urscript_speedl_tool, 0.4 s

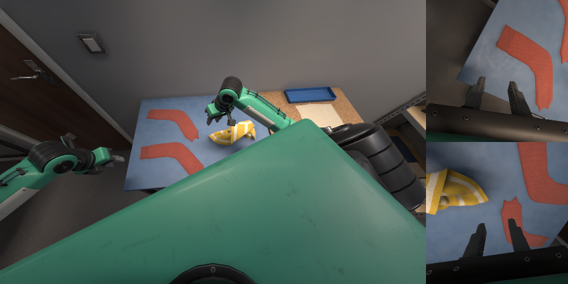R 1 547 407, -29 95 8, -84 -21 -50, 38. L -394 548 200, 10 95 29, 89 -22 41, 39. Base. Head -28 62. Camera 924, 0 88 47, 100 0 0

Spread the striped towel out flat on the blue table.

speedl(in_tool([0.000, 0.005, 0.000, 0.00, 0.00, 0.00]), a=5) # right
rq_move(167) # right
speedl(in_tool([0.001, -0.005, 0.001, 0.00, 0.00, 0.00]), a=5) # left
rq_move(165) # left
set_base([-0.017, -0.044, -0.123])
set_head([0.00, 0.00])
